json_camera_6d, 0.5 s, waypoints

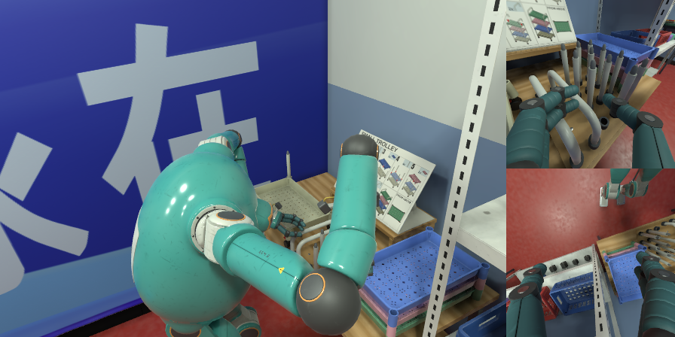R 231 173 811, 10 87 48, -13 -46 88, 126, tips 0 -75 146, 12 74 147, -12 74 147. L 190 250 1452, 92 37 -14, -32 47 -83, 34, tips 0 26 145, 12 -25 146, -12 -25 146. Base. Camera 1660, -10 -87 -48
{"right": {"position": [0.231, 0.173, 0.811], "rotation": [-0.986, 0.151, -0.064, -0.128, -0.463, 0.877], "gripper": 0.126, "thumb": [0.000, -0.075, 0.146], "index": [0.012, 0.074, 0.147], "middle": [-0.012, 0.074, 0.147]}, "left": {"position": [0.190, 0.250, 1.452], "rotation": [0.242, -0.803, -0.544, -0.316, 0.465, -0.827], "gripper": 0.034, "thumb": [0.000, 0.026, 0.145], "index": [0.012, -0.025, 0.146], "middle": [-0.012, -0.025, 0.146]}, "base": [0.000, 0.000, 0.000]}

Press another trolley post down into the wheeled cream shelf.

{"right": {"position": [0.231, 0.173, 0.811], "rotation": [-0.986, 0.152, -0.064, -0.128, -0.463, 0.877], "gripper": 0.126, "thumb": [0.000, -0.075, 0.146], "index": [0.012, 0.074, 0.147], "middle": [-0.012, 0.074, 0.147]}, "left": {"position": [0.201, 0.309, 1.386], "rotation": [0.207, -0.766, -0.608, -0.517, 0.442, -0.733], "gripper": 0.034, "thumb": [0.000, 0.026, 0.145], "index": [0.012, -0.025, 0.146], "middle": [-0.012, -0.025, 0.146]}, "base": [0.000, 0.000, 0.000]}
